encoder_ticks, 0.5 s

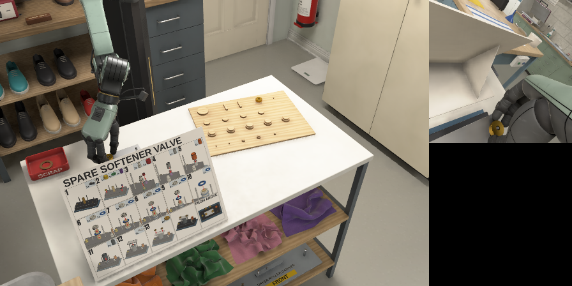R joints -32 31 94 -27 -98 36, 665 272 156, 0 -1 -100, 97 -26 0, 25, tips 19 34 148, 31 78 150, 8 77 150, -14 50 68. Torso joints 631. Base. Camera 1536 791 1042, -73 -16 -66, -20 98 -1
1686,2405,3120,1746,935,2462,25,19,34,148,31,78,150,8,77,150,-14,50,68,631,0,0,2048

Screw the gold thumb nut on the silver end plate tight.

1807,2381,3163,2118,1014,1957,35,19,30,148,30,84,150,8,84,150,-14,48,78,631,0,0,2048
